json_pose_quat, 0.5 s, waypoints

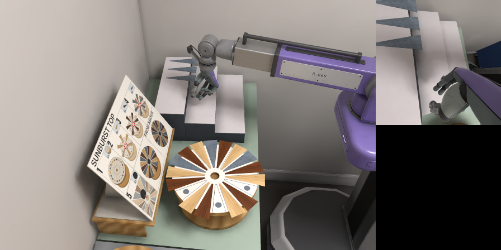R 684 -113 193, 48 43 -77, -54 -55 -64, 23, tips 15 29 122, 23 67 123, 7 66 122, -9 31 79, -18 32 70. Base. Camera 544 1002 1109, 12 -71 -69, -99 -12 -4
{"arm": {"position": [0.684, -0.113, 0.193], "rotation": [0.310, -0.867, 0.362, -0.146], "gripper": 0.023, "thumb": [0.015, 0.029, 0.122], "index": [0.023, 0.067, 0.123], "middle": [0.007, 0.066, 0.122], "ring": [-0.009, 0.031, 0.079], "little": [-0.018, 0.032, 0.070]}, "base": [0.000, 0.000, 0.000]}

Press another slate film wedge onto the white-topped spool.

{"arm": {"position": [0.685, -0.268, 0.182], "rotation": [0.268, -0.684, 0.622, -0.272], "gripper": 0.024, "ring": [-0.009, 0.031, 0.078]}}
